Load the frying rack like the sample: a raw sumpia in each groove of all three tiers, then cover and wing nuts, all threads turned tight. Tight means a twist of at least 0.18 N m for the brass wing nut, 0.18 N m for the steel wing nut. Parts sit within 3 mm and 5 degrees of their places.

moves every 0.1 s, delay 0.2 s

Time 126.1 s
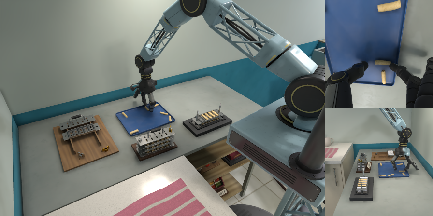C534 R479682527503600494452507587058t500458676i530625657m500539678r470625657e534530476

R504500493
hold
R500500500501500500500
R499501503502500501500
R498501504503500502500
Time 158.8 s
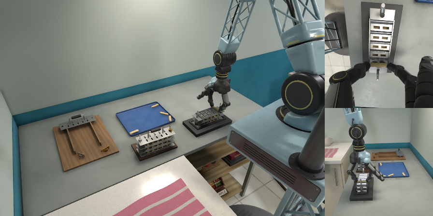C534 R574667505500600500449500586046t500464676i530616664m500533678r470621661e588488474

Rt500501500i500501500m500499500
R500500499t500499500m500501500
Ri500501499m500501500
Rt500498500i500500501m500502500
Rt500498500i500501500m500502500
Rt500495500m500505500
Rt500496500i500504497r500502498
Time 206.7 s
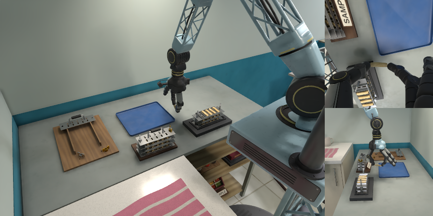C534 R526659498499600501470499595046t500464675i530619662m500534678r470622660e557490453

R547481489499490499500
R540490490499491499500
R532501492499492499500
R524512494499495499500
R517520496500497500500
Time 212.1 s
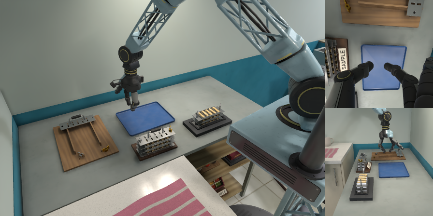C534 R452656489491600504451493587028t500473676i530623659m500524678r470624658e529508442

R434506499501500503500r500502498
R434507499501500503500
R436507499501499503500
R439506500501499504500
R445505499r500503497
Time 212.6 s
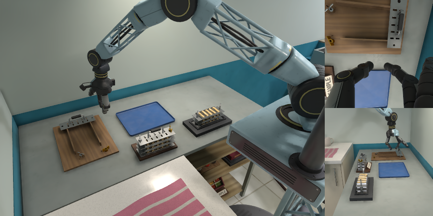C534 R417660488488599504451491587028t500473676i530622659m500524678r470623659e513531441

R452505499501500503500
R460506500
R467506501501500502500
R475506501501500502500
R482507500501500502500
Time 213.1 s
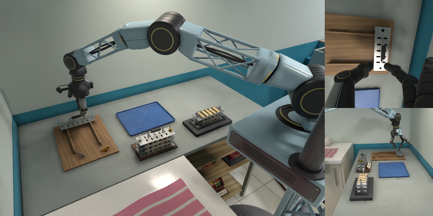C534 R391663487485599505451488586028t500473676i530622659m500524678r470622659e504558442

R489506500
R495506501
R498503501
hold
hold
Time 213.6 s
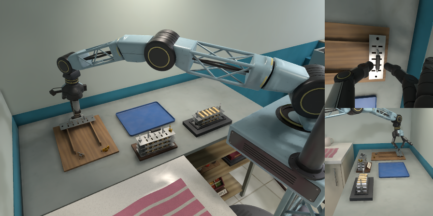C534 R387666487484599506451487586028t500473676i530622659m500524678r470622659e502568442

hold
hold
R500505500
R500510499
R500515500
R500514500
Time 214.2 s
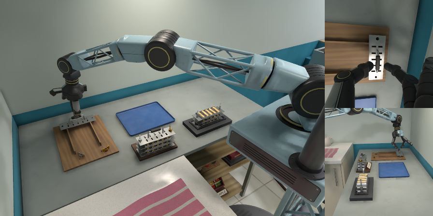C534 R386667487484599506451487586028t500473676i530622659m500524678r470622659e501570442

R501511500
R500506500
R500502500
hold
hold
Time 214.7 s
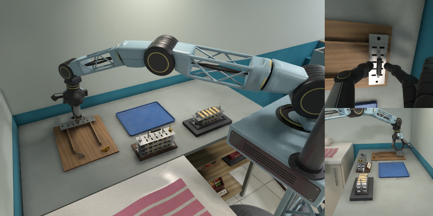C534 R386673487484598506451487586028t500473676i530622659m500524678r470622659e501573442

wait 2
Rt500504500i500502498m500497500r500502498
Rt500507500m500493500
Rt500510500m500490500
Rt500503499m500496499
Rt500508497i500501499m500490496r500500499
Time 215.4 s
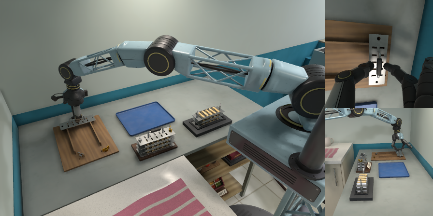C534 R386673487484598506451487586019t500477676i530621660m500520678r470621660e501573442

Rt500511496i500497502m500483493r500497503
Rt500514495i500493505m500480491r500494505
Ri500493505m500481492r500493505
R500496500i500496503r500493505
R500490500i500499501r500494504
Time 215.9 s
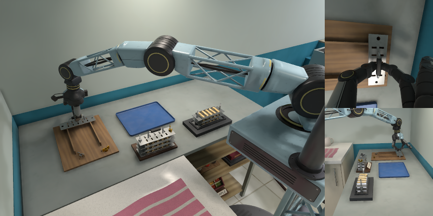C534 R386673487484599506451487586008t500483675i530610669m500515677r470615665e501573442

R503480500r500493504
R507470501i500501499r500493504
R514465501r500493504e505456491
R523467502r500493504
R532474502i500497502r500494503
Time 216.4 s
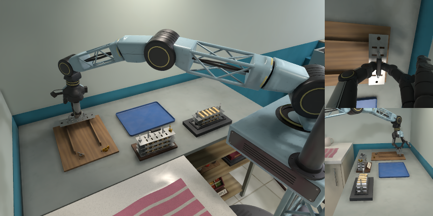C534 R389662488483598506451487586008t500483675i530608670m500514677r470604672e503560441

R540483504i500495503
R544490504r500497501
R549493503i500498501r500497501
R555494503i500498501r500496501
R561494504
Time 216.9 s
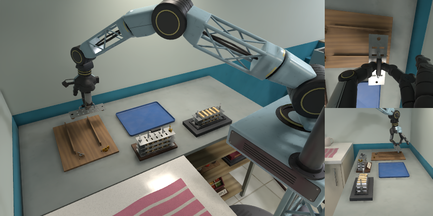C534 R407654489483598506451486586008t500483675i530604673m500514677r470598675e512531438

R565494505
R568494505i500498501
R569494504500500499500
R569494504
R568495504
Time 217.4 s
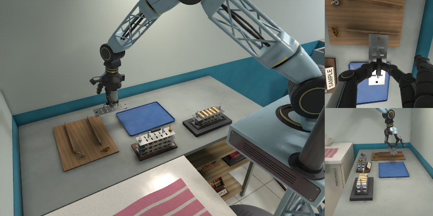C534 R441652491483598507451485586008t500483675i530602674m500514677r470594676e530507440

R569495504i500498501
R569495505
R569495504
R568495504
R568495504
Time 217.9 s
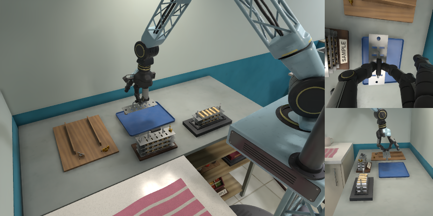C534 R478650493483598507451485586008t500483675i530600675m500514677r470594676e550490445

R568494504
R568495505
R567495504
R565495504
R563495504500500500500e534487500
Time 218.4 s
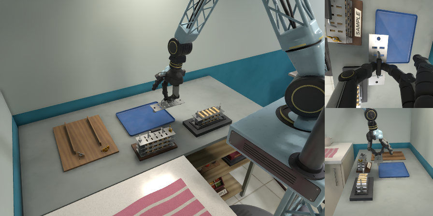C534 R515647495483598508451485586008t500483675i530599675m500514677r470594676e572480449

R561496504e528488496
R556496503e528490498
R550496503e529492501
R542498502500500499500e526494502
R534499502
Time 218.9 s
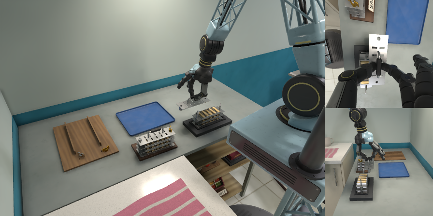C534 R549645497482598508451484586008t500483675i530599675m500514677r470594676e590473450

R527500501
R520501502
R513502501
R506503500
R502502500
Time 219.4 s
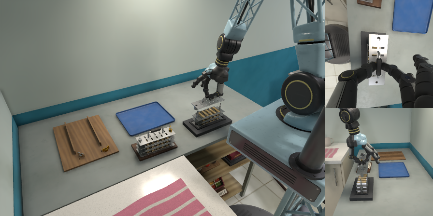C534 R562645498483598508451484586008t500483675i530599675m500514677r470594676e599472452

R501500500
hold
hold
hold
hold
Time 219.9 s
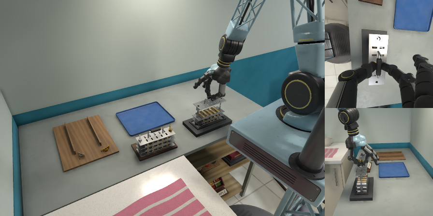C534 R563646498483598508451485586008t500483675i530599675m500514677r470594676e599473453

R500501500499500498500
R499502500499500497500
R498504500499500498500
R500505500
R502505500
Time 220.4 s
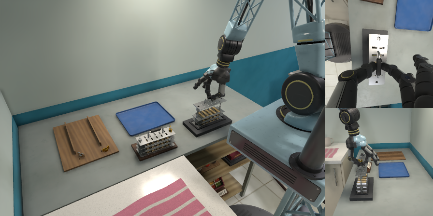C534 R563647498486599507451487586008t500483675i530599675m500514677r470594676e596473453

R501505500
R500498500
R501497501
hold
hold
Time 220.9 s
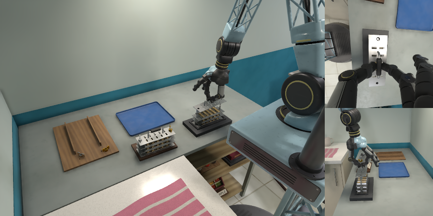C534 R563648498486599507450487586008t500483675i530599675m500515677r470594676e595474454

hold
hold
R501498500
R501497500500501501500
R500497499499502501500
R500498499499502501500
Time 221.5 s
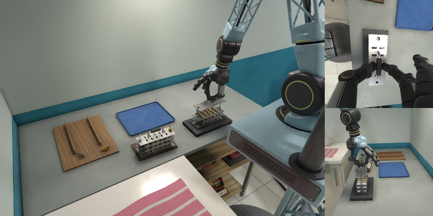C534 R563648498486599507451487586008t500483675i530599675m500515677r470594676e596474453

hold
hold
hold
hold
hold
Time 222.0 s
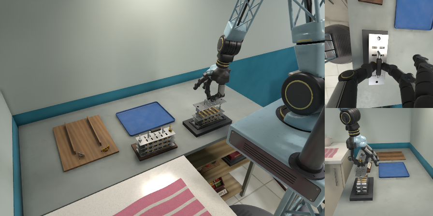C534 R563647498485599506453487587008t500483675i530599675m500515677r470594676e597473453

hold
R501500500499499499500
hold
R500499500499499500500
R500499500
R500501500
R499504500
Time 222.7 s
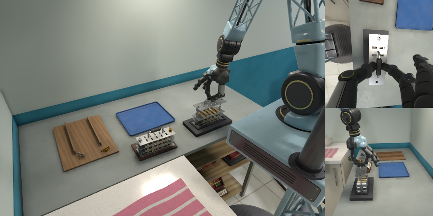C534 R563647498485599505452489587008t500483675i530599675m500515677r470594676e596474454

R500505500
R501503500
R501501500
hold
hold
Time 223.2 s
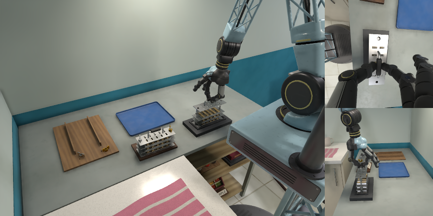C534 R563649498485599504451489587008t500483675i530599675m500515677r470594676e596475456

R500503500
R500507500
R500512500
R500515500
R500514500
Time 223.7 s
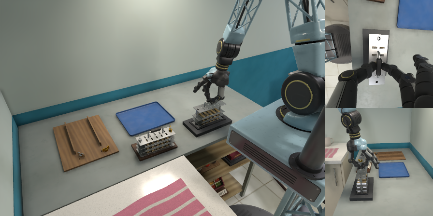C534 R563653498485599504451489587008t500483675i530599675m500515677r470594676e595477460

R500510500
R500506499501500500500
R500503500
R500501500
hold
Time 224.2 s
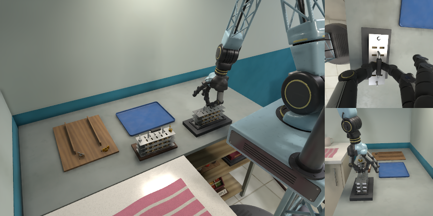C534 R563658498485599505452488587008t500483675i530599675m500515677r470594676e595480465

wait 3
R500501500t500506498m500491497
Rt500499500m500499500
Rm500501500
Rt500499500
Rt500499500m500501500
Rt500499500i500502499r500502499
Rt500495500i500503498m500505500r500504498
Rt500490500i500514492m500511500r500514493
Rt500488500i500515490m500512500r500522488
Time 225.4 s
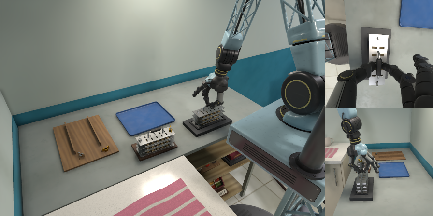C534 R563658498485599505452488587013t500480675i530600674m500517677r470595676e595480466

Rt500487501i500513491m500513501r500520488
Ri500506495r500514490
Rt500494500i500507495r500509493
Ri500507495r500506495
Ri500505496
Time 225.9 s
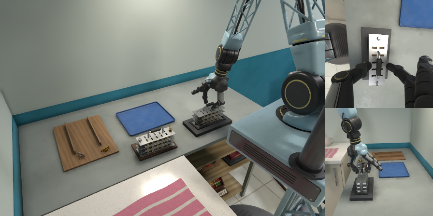C534 R563658498485599505452488587044t500466676i530613666m500533678r470619661e595480466

R500496500i500505496m500501500r500502498
R500491500i500505496
R499482499i500505496
R497473499500501499500i500504496
R493469497499502499500i500503497
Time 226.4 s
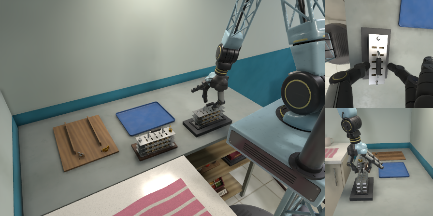C534 R563656498485599505452488587047t500464676i530621660m500534678r470624657e595478461

R485470493499504500500i500503497
R477477491499506500500i500505496
R469487487498509499500e487496480
R461497483498511498500i500503497e484501492
R456505482498512499500e480505499
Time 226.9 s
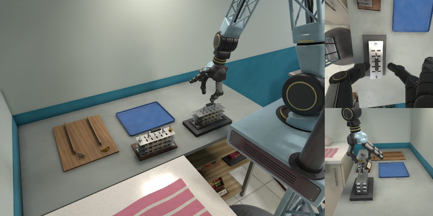C534 R556641494486599505458490590047t500464676i530623658m500534678r470625657e591471444

R454508480498513499500e477508503
R452509479498513499500e475509504
R452509479498513500500e475510504
R452510479498514500500e474511504
R451510479498514500500e473513504
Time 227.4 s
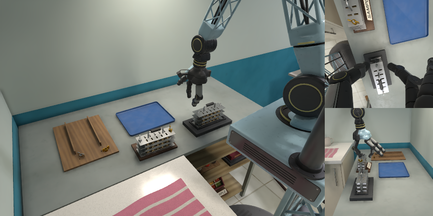C534 R531644484490599504480494598047t500464676i530625656m500534678r470625657e578475444

R450509479499514500500e471513502
R450509479499514499500e467514496
R449510478499514499500
R447511477499515500500
R446510476499515500500
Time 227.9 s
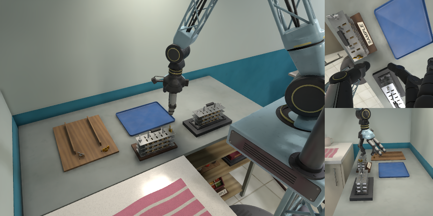C534 R505649472493600503506498600047t500464676i530625656m500534678r470625657e561483443

R446510476499515499500
R445511476499515499500
R445511476499515499500
R445510477499515500500
R445510476499515500500
